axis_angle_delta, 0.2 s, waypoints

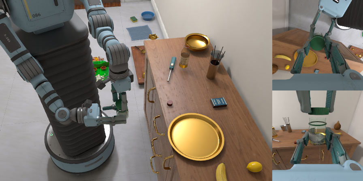R 549 93 207, 48 88 0, 88 -48 0, 46. L 551 94 285, 0 0 -100, -100 9 0, 43. Camera 1111 -182 1022, -58 35 -74, 52 85 0

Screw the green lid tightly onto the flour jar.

right position: 0.0 0.0 0.0; gripper: 4.0
left position: -0.1 0.1 -0.1; gripper: 3.4
